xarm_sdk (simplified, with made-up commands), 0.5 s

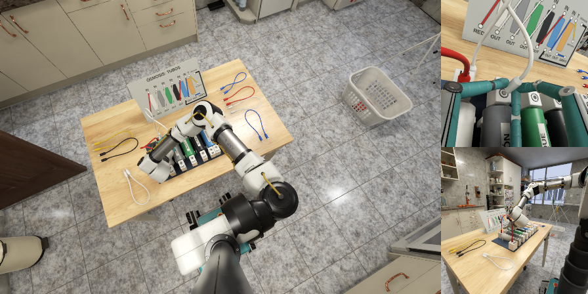R 595 23 89, 80 -35 -49, -39 -92 4, 7, tips 0 -16 199, 3 7 196, -4 5 196. Base. Camera 46 -26 1122, 32 -16 -93, -44 -90 0
arm.set_servo_cartesian([594.6, 23.4, 88.8, 175.5, -60.4, -18.8])
arm.set_gripper_position(36)
arm.move_thumb(0.0, -15.7, 198.8)
arm.move_index(3.3, 6.9, 196.4)
arm.move_middle(-4.4, 5.3, 195.7)
base.move(0.0, 0.0, 0.0)

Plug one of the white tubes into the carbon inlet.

arm.set_servo_cartesian([590.3, 26.5, 87.1, 164.6, -58.9, -9.4])
arm.set_gripper_position(53)
arm.move_thumb(0.0, 7.2, 190.0)
arm.move_index(-12.7, -8.0, 187.4)
arm.move_middle(11.2, -6.4, 187.7)
base.move(0.0, 0.2, 0.0)
